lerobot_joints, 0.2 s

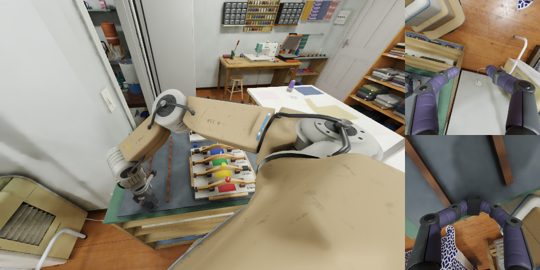R joints 87 -5 -127 73 -53 7 -30, 387 -82 37, 0 0 -100, -93 -37 0, 14, tips 0 -14 145, 0 16 146. L joints 111 34 -109 109 -77 13 51, 375 251 227, -1 0 -100, 39 92 0, 41, tips 0 29 146, 0 -29 146. Torso joints 635. Base. Head -48 43. Camera 72 -60 650, 48 -55 -68, -75 -67 0
{"right_j1.pos": 87.5, "right_j2.pos": -4.8, "right_j3.pos": -127.4, "right_j4.pos": 73.4, "right_j5.pos": -53.1, "right_j6.pos": 7.2, "right_j7.pos": -29.9, "right_grip.pos": 11, "right_thumb_x.pos": 0.0, "right_thumb_y.pos": -13.9, "right_thumb_z.pos": 144.7, "right_index_x.pos": 0.0, "right_index_y.pos": 16.4, "right_index_z.pos": 145.7, "left_j1.pos": 110.5, "left_j2.pos": 33.6, "left_j3.pos": -109.3, "left_j4.pos": 108.9, "left_j5.pos": -77.4, "left_j6.pos": 13.4, "left_j7.pos": 50.7, "left_grip.pos": 33, "left_thumb_x.pos": 0.0, "left_thumb_y.pos": 29.0, "left_thumb_z.pos": 145.8, "left_index_x.pos": 0.0, "left_index_y.pos": -28.8, "left_index_z.pos": 146.2, "t1.pos": 635.3, "forward.pos": 0.0, "left.pos": 0.0, "turn_left.pos": 0.0, "pan.pos": -48.2, "tilt.pos": 42.9}

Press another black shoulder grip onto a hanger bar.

{"right_j1.pos": 92.8, "right_j2.pos": 1.2, "right_j3.pos": -124.1, "right_j4.pos": 83.5, "right_j5.pos": -56.2, "right_j6.pos": 6.2, "right_j7.pos": -25.7, "right_grip.pos": 0, "right_thumb_x.pos": 0.0, "right_thumb_y.pos": 16.1, "right_thumb_z.pos": 126.7, "right_index_x.pos": 0.0, "right_index_y.pos": -28.0, "right_index_z.pos": 115.2, "left_j1.pos": 110.5, "left_j2.pos": 33.5, "left_j3.pos": -109.3, "left_j4.pos": 109.0, "left_j5.pos": -77.4, "left_j6.pos": 13.4, "left_j7.pos": 50.8, "left_grip.pos": 33, "left_thumb_x.pos": 0.0, "left_thumb_y.pos": 29.1, "left_thumb_z.pos": 145.7, "left_index_x.pos": 0.0, "left_index_y.pos": -29.4, "left_index_z.pos": 146.2, "t1.pos": 635.4, "forward.pos": 0.1, "left.pos": 0.0, "turn_left.pos": 0.0, "pan.pos": -48.2, "tilt.pos": 42.9}
